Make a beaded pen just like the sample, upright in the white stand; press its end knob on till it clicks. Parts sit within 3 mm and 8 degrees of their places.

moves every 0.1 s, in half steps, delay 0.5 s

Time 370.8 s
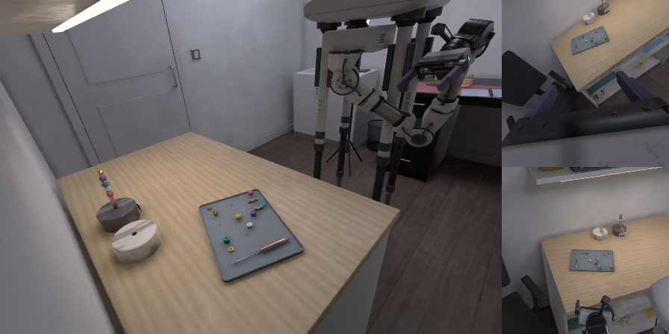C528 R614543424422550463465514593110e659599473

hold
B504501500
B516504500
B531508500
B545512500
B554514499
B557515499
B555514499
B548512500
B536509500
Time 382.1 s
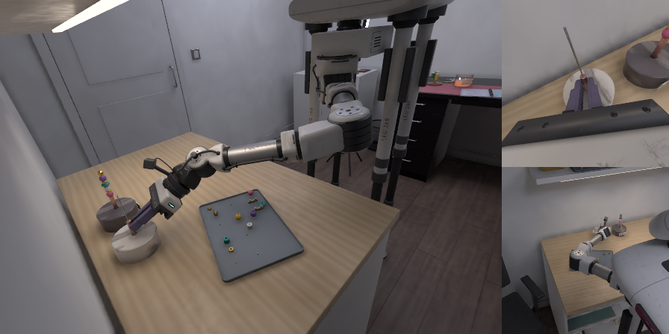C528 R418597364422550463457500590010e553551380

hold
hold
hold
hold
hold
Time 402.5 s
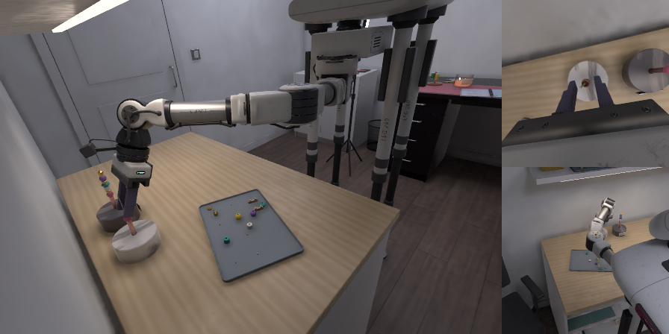C528 R420586366470591471431500572033e528536390

R607530499503496499500
R608530502503494497500
R608530502502494496500
R606532501502494496500
R607532499
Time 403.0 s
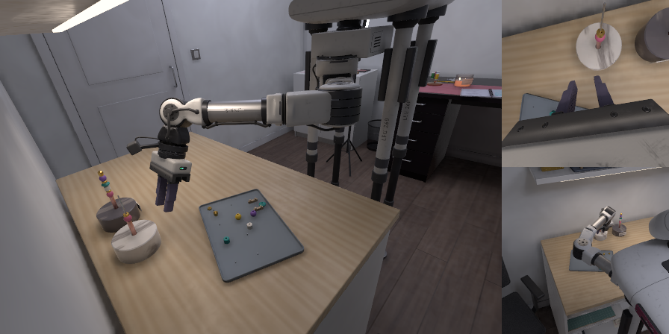C528 R444590370471591470429500570033e551537381

R606532501503494499500
R601528501
R580522501501496498500
R554516501
R526510500501498498500
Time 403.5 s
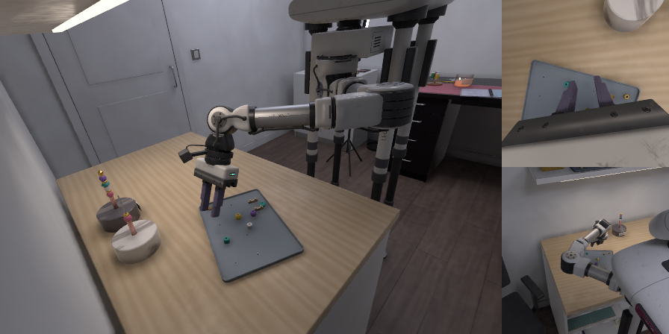C528 R474598371473592470425500567033e576539379

R509504499
R502500501
hold
R500502500
R498518499
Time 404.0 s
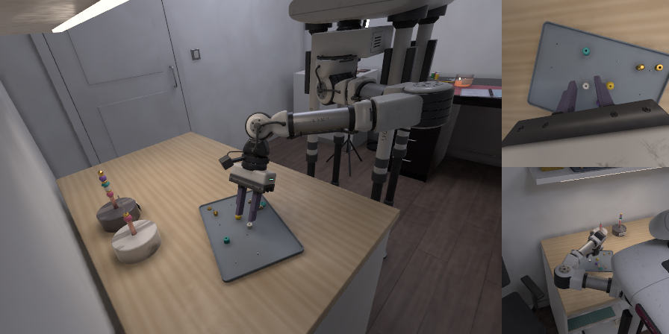C528 R489602371474592469424500565033e593541381

R498534499
R500538500
R500530500
R500518500
hold
hold
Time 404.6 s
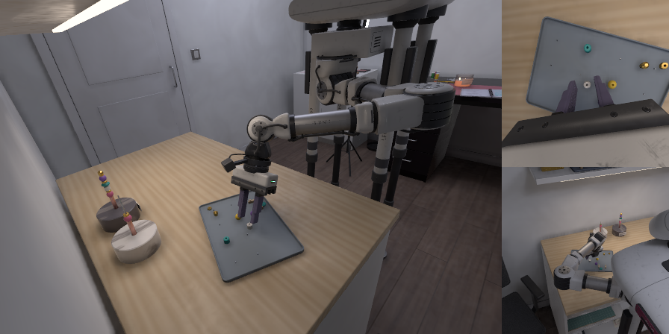C528 R489606371475592470423500564033e593543381

R500498500500500500467
hold
hold
hold
hold
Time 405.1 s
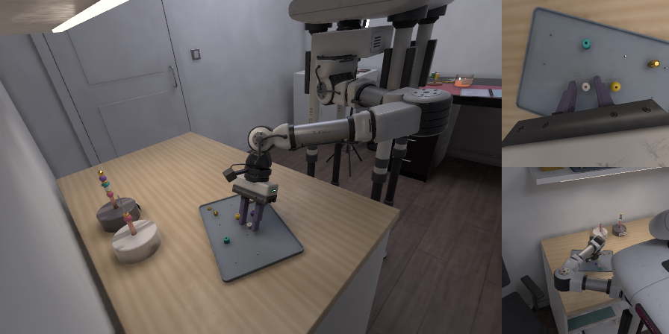C528 R489610371475592470423500564033e593545381

hold
hold
hold
R496474500
R489446500
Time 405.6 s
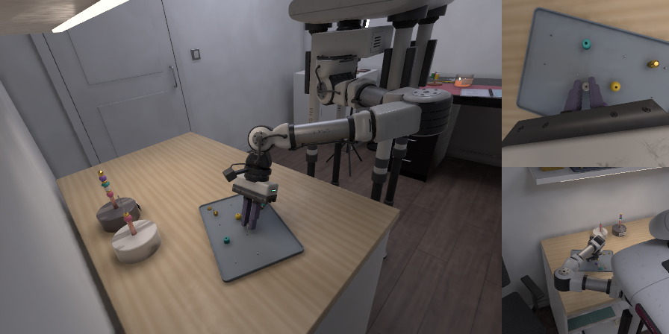C528 R489610371475592470423500564014e593545381

R466426499500504500500
R438420498
R417426496500506500500
R406432495500508500500
R403436494500508500500
R402438496499506502500
R404438497499506502500
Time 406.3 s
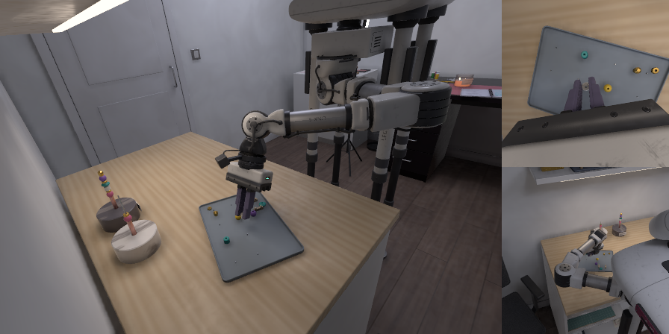C528 R482597371474592470425500566014e587539380

R402438496499508502500
R398444494499508502500
R396452493499508502500
R394464495499508502500
R394476495499508502500
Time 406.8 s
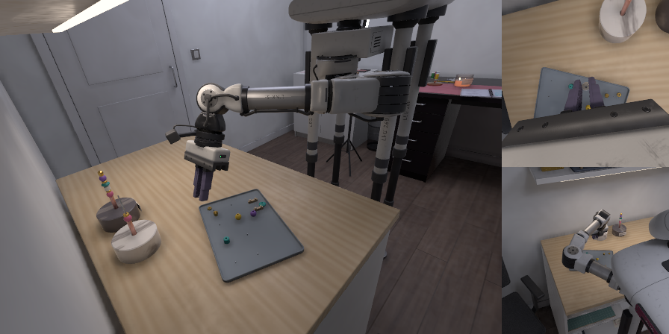C528 R458580369473592472429500570014e563531380

R407490494497506501500
R429500494497504501500
R460502496
hold
hold
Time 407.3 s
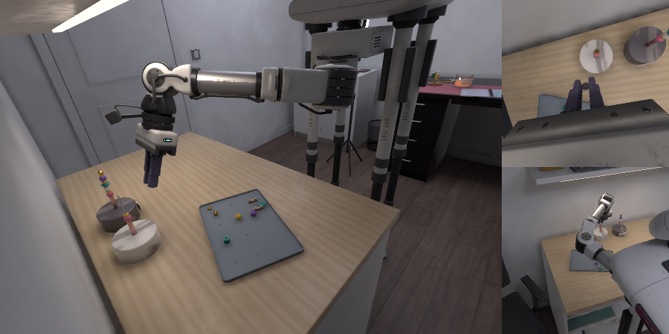C528 R431570367471592475434500575014e537528387

hold
hold
hold
R488500488
R476500479
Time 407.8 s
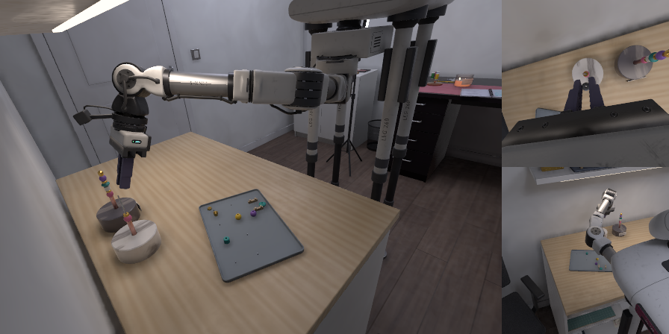C528 R421570367470592474435500576014e527528392

R476502479
R486504488
R494506493
R497510497
R499512497
R500514500
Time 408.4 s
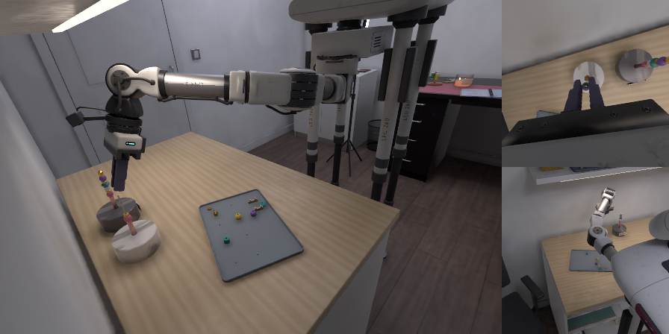C528 R418570364470592475436500576014e523529394

R500522500
R500532500
R501540498
R500544500
R502542501
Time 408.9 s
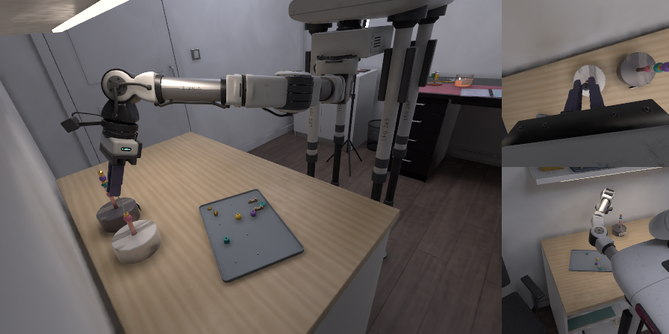C528 R417572363470592474435500576014e522530395

R501534498
R501520498
hold
hold
hold
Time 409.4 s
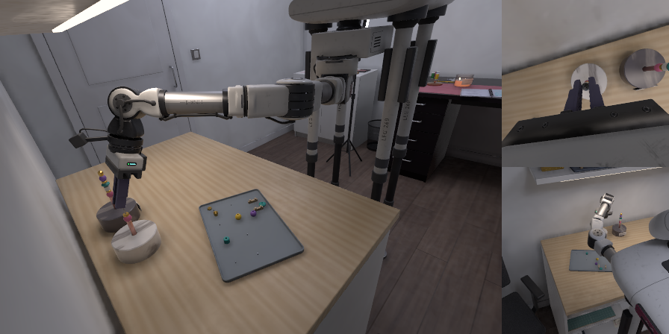C528 R417582363470592474435500576014e523535393

hold
R500500500500502500519
hold
hold
hold
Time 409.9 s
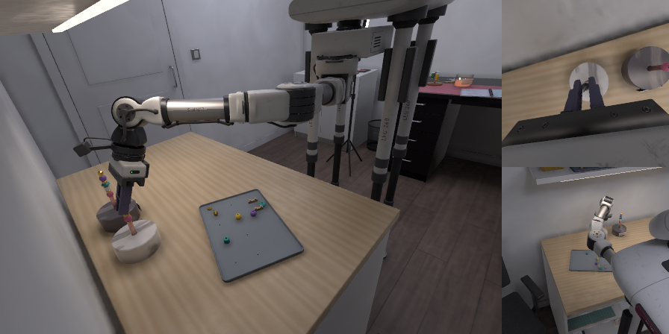C528 R417585363470592474435500576014e523536393

hold
hold
hold
hold
R518498514
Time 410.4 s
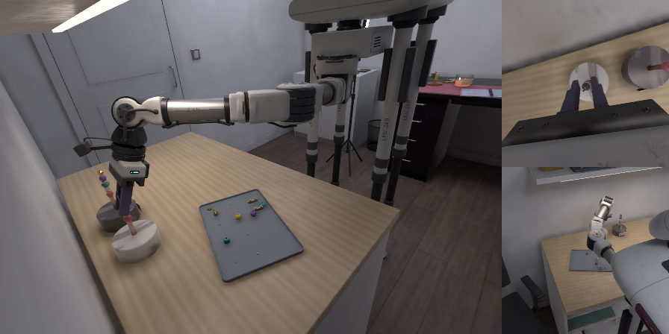C528 R417585363470592475436500577033e524536393

R540496530500498500500
R564500538500496500500
R583510541500492500500
R596522540500490500500
R602526536500488500497
R603528533500486500500e587506474
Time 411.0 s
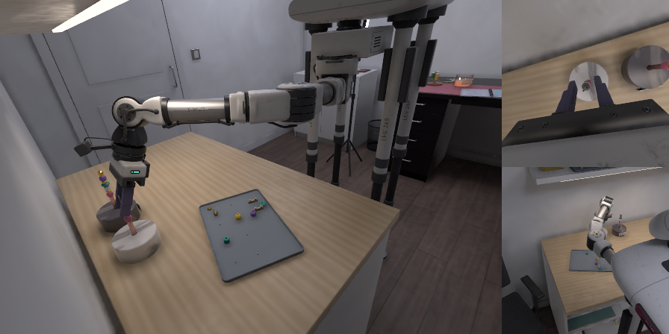C528 R419585365470592474436500577033e528535390

R603528533500484500500
R603528533500484500500
R603528533500486500500
R603528533500486500500
R603530533500486500500
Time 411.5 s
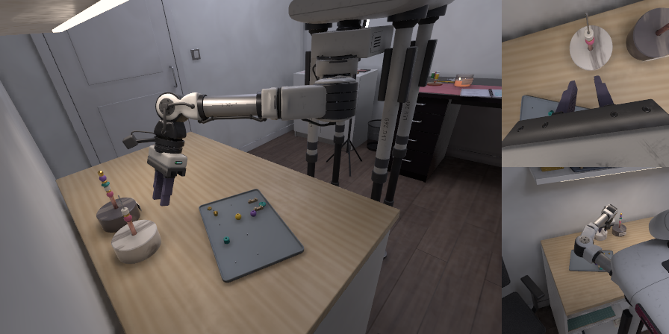C528 R442588375471591471430500571033e550534382

R603528533498484499500
R605528533500484500496
R603528533500486500500
R598526530500486500500
R578522526498488499500
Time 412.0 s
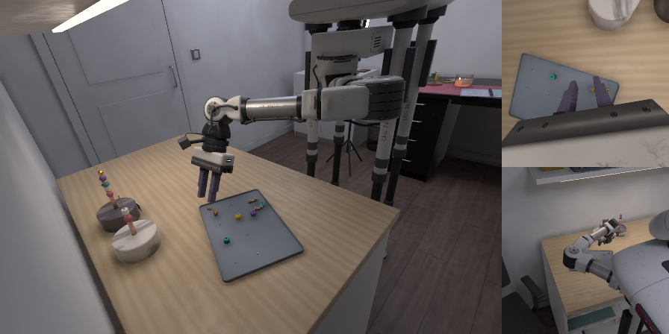C528 R468594384474590467421500562030e572535379

R553514518
R527508509501496498500
R510504502
hold
R500500500
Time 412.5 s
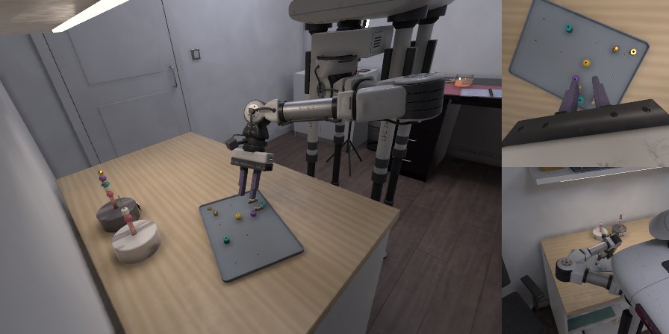C528 R493601392477590462414500551026e591537381

R500502500
R500518500
R500534500
R498538499
R498532499
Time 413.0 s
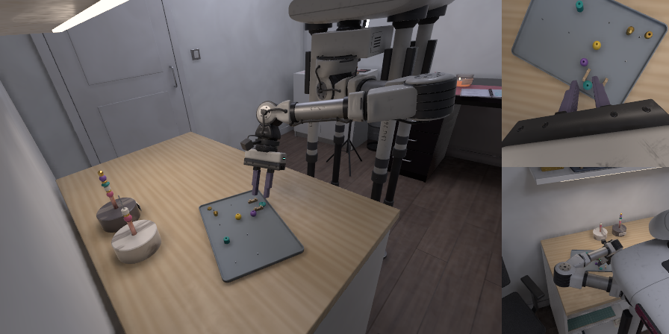C528 R498602394479590462413500549026e593537382

R500518500
hold
hold
R500500500500500500474
hold
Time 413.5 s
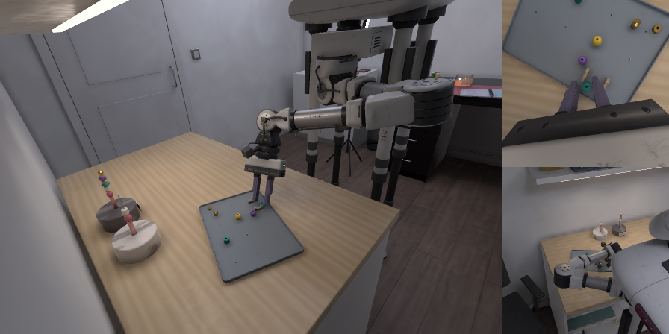C528 R498609394479590462413500549026e592541381

hold
hold
hold
hold
R496472498
R488446497500502500500
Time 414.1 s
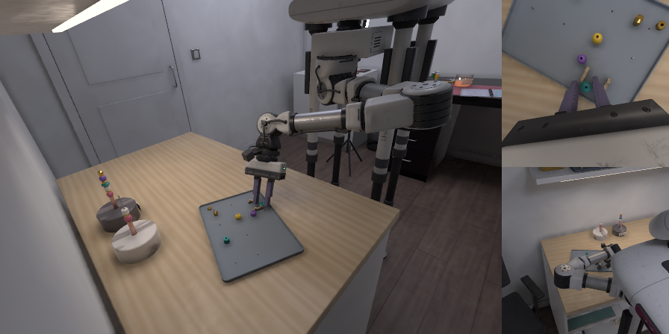C528 R498610394479590462413500549020e592541381

R463428489500504500500
R435426479500508500500
R415432471500510500500
R407440469499510502500
R403444468499510502500
R403446468499510502500
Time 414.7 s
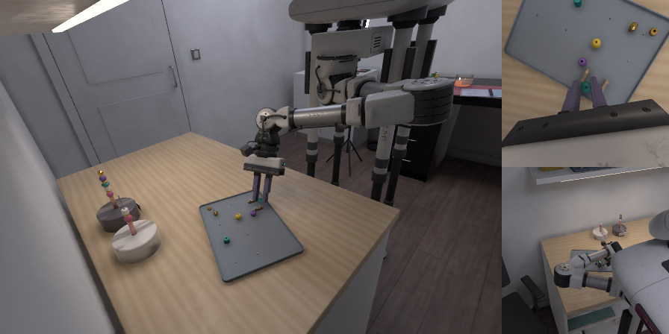C528 R497603393478590462413500550020e590537381

R403444468499510502500
R403446468499512502500
R401446467500512500500
R401450467500510500500
R399456466499510502500
